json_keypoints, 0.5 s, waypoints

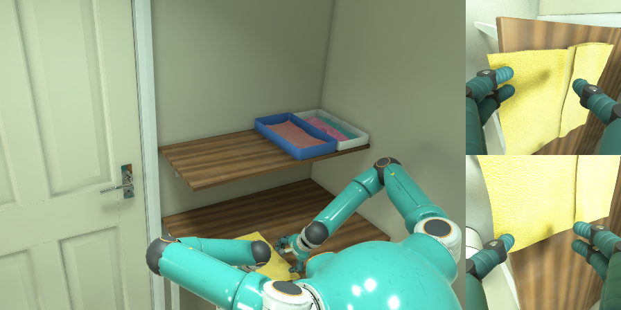R 454 -117 66, 54 0 -84, 84 1 54, 66, tips 0 -42 146, 12 41 147, -12 41 147. L 456 91 68, 55 -1 -83, 83 1 55, 67, tips 0 43 146, 12 -41 147, -12 -41 147. Base. Camera -461 654 1069, 77 -45 -46, -49 -87 4
{"right": {"points": [388.3, -116.6, 166.7, 417.5, -117.1, 42.5, 489.9, -116.5, 89.5], "thumb": [0.0, -42.4, 145.6], "index": [11.5, 41.2, 146.8], "middle": [-11.5, 40.9, 146.7]}, "left": {"points": [389.7, 91.9, 168.4, 492.1, 91.1, 92.1, 419.5, 90.5, 44.2], "thumb": [0.0, 42.6, 145.7], "index": [11.5, -41.4, 146.6], "middle": [-11.5, -41.4, 146.7]}, "base": [0.0, 0.0, 0.000]}

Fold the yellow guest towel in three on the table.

{"right": {"points": [366.3, -118.5, 148.5, 395.2, -118.9, 24.2, 467.7, -118.3, 71.2], "thumb": [0.0, -42.6, 145.5], "index": [11.5, 42.2, 146.2], "middle": [-11.5, 41.2, 146.7]}, "left": {"points": [369.7, 91.4, 148.8, 471.7, 90.6, 72.2, 399.5, 90.0, 24.8], "thumb": [0.0, 43.2, 145.3], "index": [11.5, -41.0, 146.6], "middle": [-11.5, -41.1, 146.7]}, "base": [-0.3, 0.0, 0.000]}
